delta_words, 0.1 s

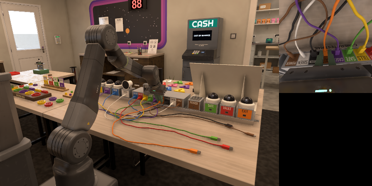R 115 394 1121, 26 88 40, -83 0 55, 14. Base. Camera 453, -1 29 96, 100 3 0

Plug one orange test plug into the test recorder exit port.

R right 1 down 1 away 1 open 15 B500500500
